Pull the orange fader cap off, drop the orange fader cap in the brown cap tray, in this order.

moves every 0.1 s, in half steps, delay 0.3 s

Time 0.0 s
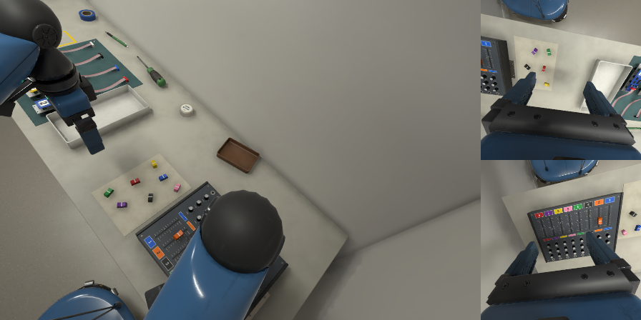C554 R509611267500600500430500572094e472574200 L435611335500600500430500572094e394575270

hold
R500504500 L500504500
R500516500e500516500 L500516500e500516500
R500530500e500534500 L500530500e500534500
R500542500e500542500 L499542498e500542500
R500550500e499542498 L500550500e498542497
R500550500e498542497 L500550500e499542498
R500544500e499542498 L500544500e500542500
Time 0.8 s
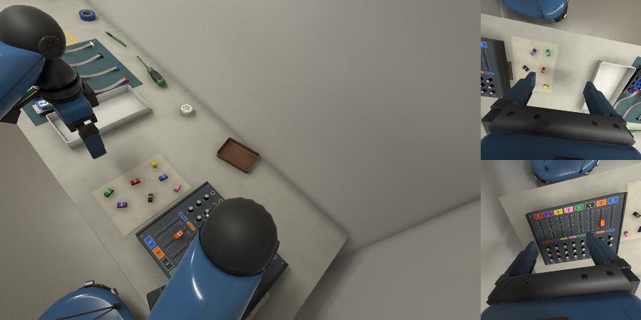C554 R509616267500600500430500572094e472578200 L435616335500600500430500572094e394579270

R499538498e500542500 L500538500e500540500
R499538498e500540500 L500538500e500540500
R500538500e500540500 L500538500e500540500
R500540500e500540500 L500540500e500540500
R500536500e501540502 L500536500e500540500
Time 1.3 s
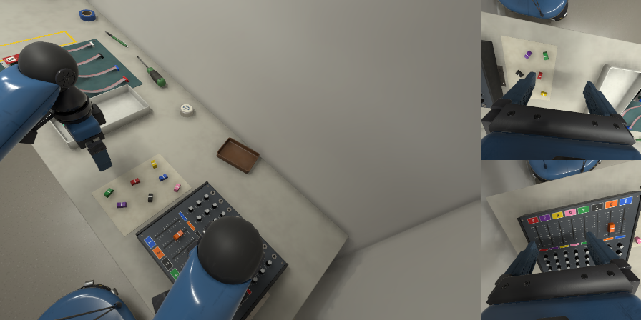C554 R509628267500600500430500572094e472589199 L435628335500600500430500572094e394591269

R500528500e502540503 L500528500e501540502
R500514500e502526503 L500514500e502528503
hold
hold
hold
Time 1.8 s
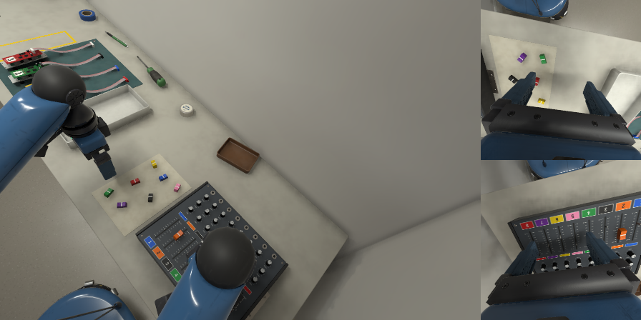C554 R509639267500600500430500572094e472600199 L435638335500600500430500572094e394602270

hold
R506500495 L517498486504500495460
R516500491 L538494470509500491460
R527500483 L560490457515500487460
R537500476 L578488444519500482460
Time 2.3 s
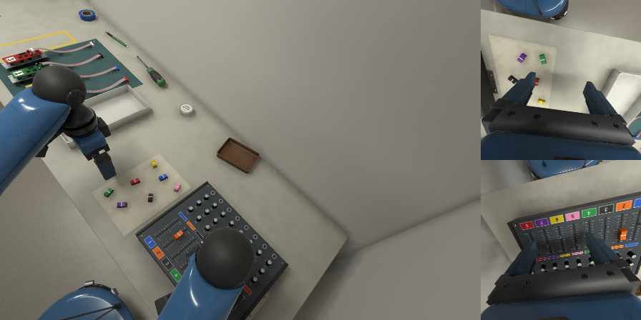C554 R509638267500600500430500572094e472601200 L436638334500600501430500572094e394603270

R540500474 L587486435519500479460
R539500475 L588484434521500478462
R529500479 L589486436520500476500
R518500487 L589488436520500476500
R508500494 L590488433521500478500
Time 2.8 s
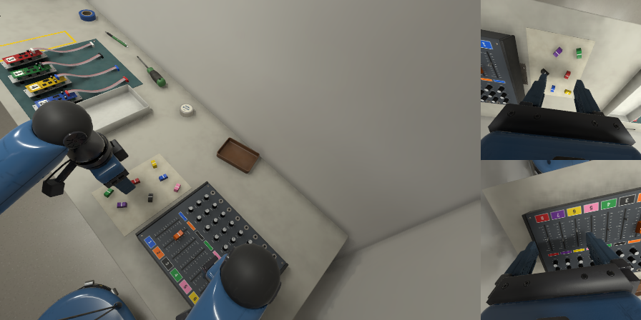C554 R517639262500600500430500572094e474601199 L453636322513598514430499572054e390604261

L590488433521500478500
L583492438518500477500
L575496444516500481500
L555504460512500486500
L534510475507500490500
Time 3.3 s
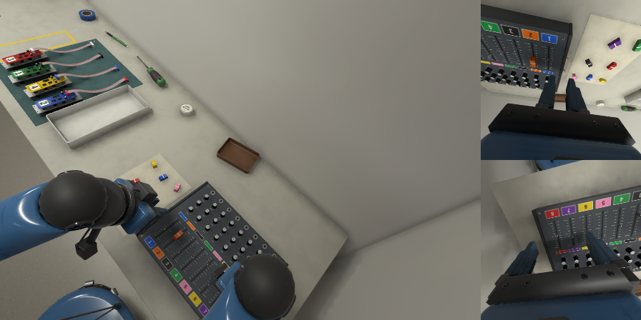C554 R521639259500600500430500572094e475601198 L480632302535587535430499571023e386604259

L516508488504502495500
hold
hold
hold
L501514502
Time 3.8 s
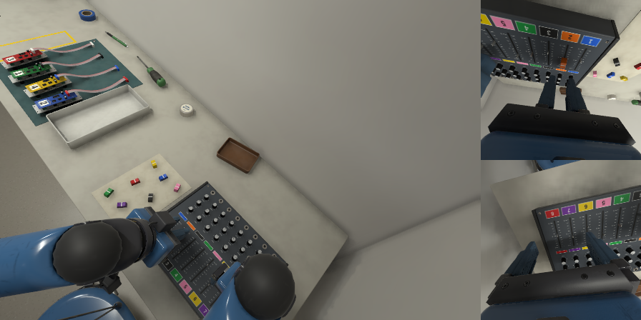C554 R521639259500600500430500572094e475601198 L490633294543580542430500571023e388604260

L504528502500498497500
L501532502
L500530500500500500500
L500526500
L500520500
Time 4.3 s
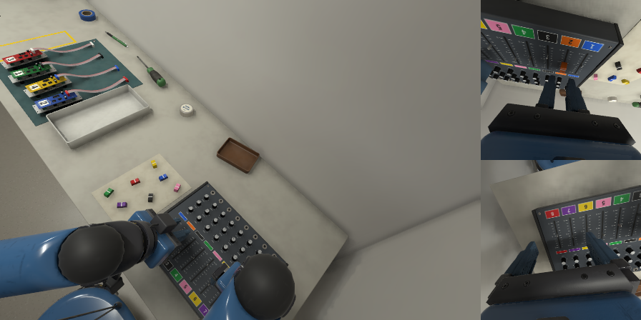C554 R521639259500600500431500572094e475601198 L491637294543580542429500571023e387604260

hold
L500502500
hold
hold
L500500500500500500477
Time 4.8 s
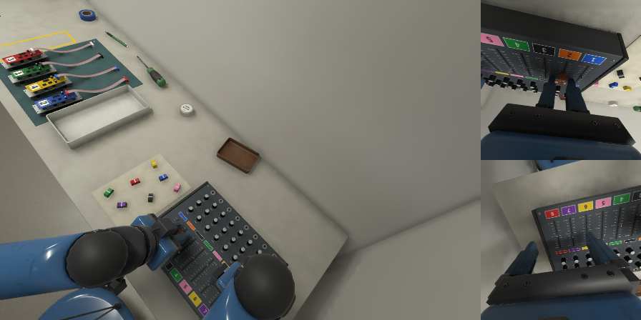C554 R521639259500600500430500572094e475601198 L491642294543580542430500571023e387604259

hold
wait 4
L500498500
L500490500
L500482500
L500470500
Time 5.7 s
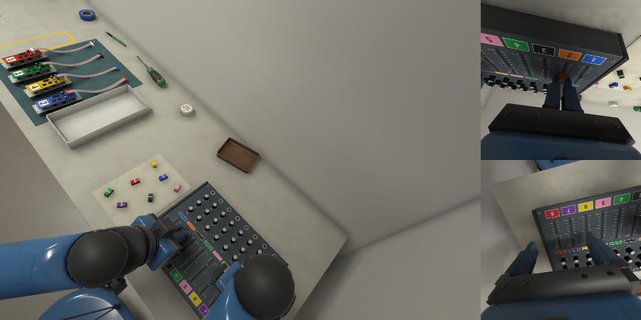C554 R521639259500600500430500572094e475601198 L491642294543580542430500571010e387604259

R499498498 L500462500
L497472500
L499480498
L500488500
hold
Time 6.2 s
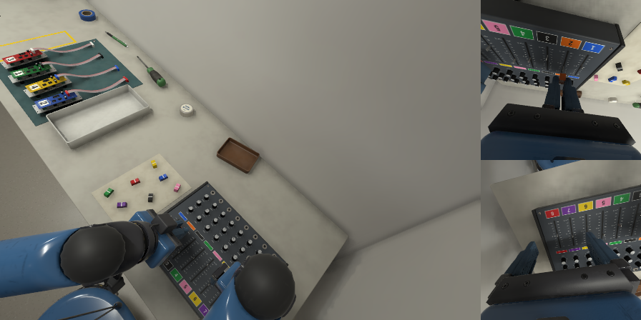C554 R521639259500600500430500572094e475601198 L491636294543580542430500571010e387604260

hold
hold
L506496515
L517492534500502500500
L531490557502504499500
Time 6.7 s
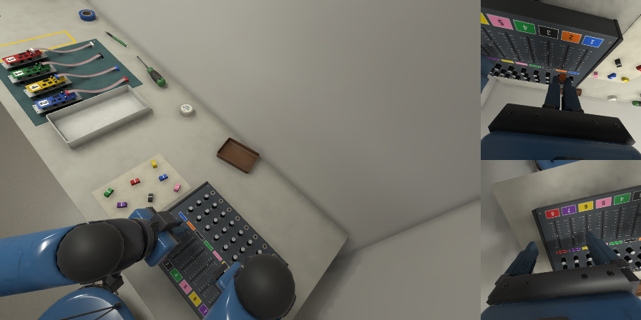C554 R521639259500600500430500572094e475601198 L491634295543580542430500571010e388604260

L542488576502504499500
L546488585502504499500
L546490588502506499500
L547494589502506499500
L549496588500506497500
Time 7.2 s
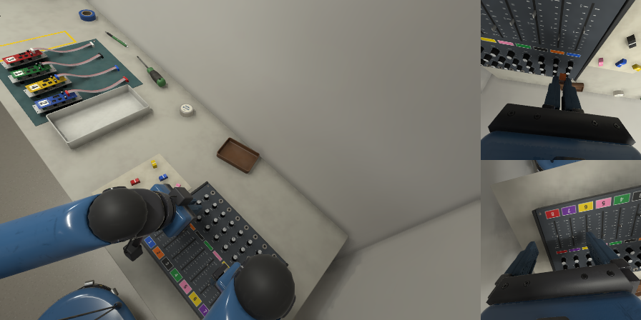C554 R521639259500600500431500572094e475601198 L497632306544579542431500573010e396603262

L547498589500506497500
L547498589502506499500
L547500587502506499500
L547502587502506499500
L547510587503506498500
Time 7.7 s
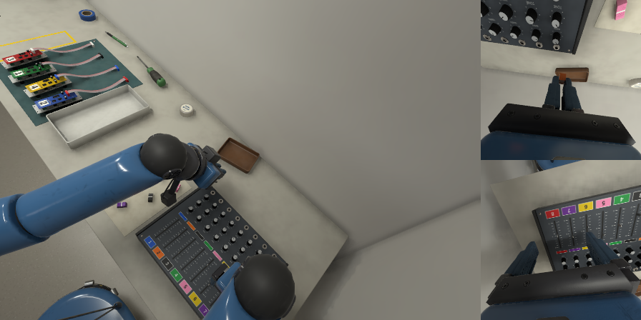C554 R521639259500600500430500572094e475601198 L512631334548578539436501577010e413599272

L545522583503506498500
L539546571502504499500
L530566555500504497500
L517570530500504497500
L505562511500504500500
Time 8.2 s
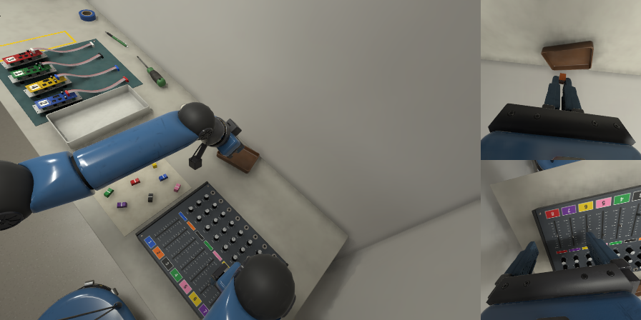C554 R521639259500600500430500572094e475602198 L524634356551577538440500580010e428589288

L502546499
L500532497
hold
L499504498
hold
